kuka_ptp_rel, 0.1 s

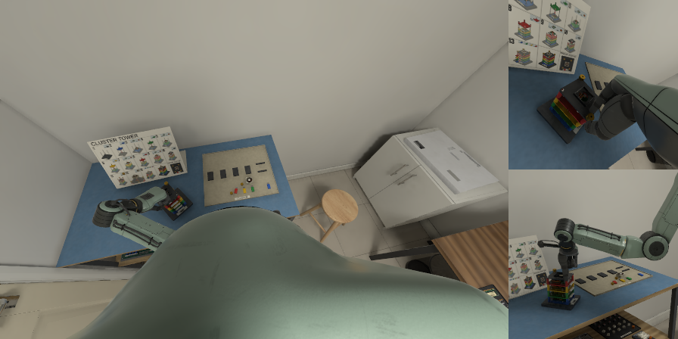R joints -56 20 88 -39 -107 83, 473 360 159, 0 0 -100, 78 -62 0, 8, tips 17 36 148, 21 76 150, 8 52 79, -13 50 70. Torso joints 826. Base. Camera 97 -14 941, 52 -11 -85, -20 -98 0

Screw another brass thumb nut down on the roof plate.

PTP_REL {A1 0.46, A2 -2.66, A3 3.82, A4 1.16, A5 4.38, A6 -7.54}
GRIP(10.0)
SET_ring({ring_x 0.0, ring_y -0.7, ring_z 2.3})
